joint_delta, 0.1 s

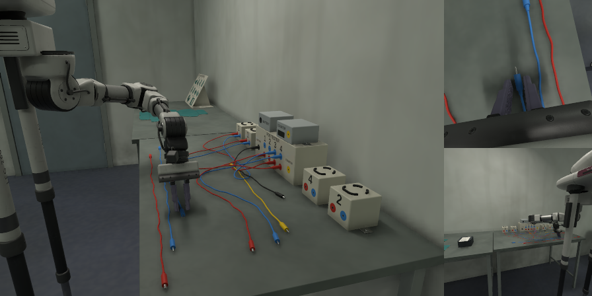R joints -52 83 107 134 -76 -58 7, 556 -184 842, 0 -43 -90, -100 0 0, 20. Torso joints 671. Base. Camera 471 -944 1239, 25 93 -29, 97 -26 -1

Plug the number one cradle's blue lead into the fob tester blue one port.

R501495509495506504507500 B500500500
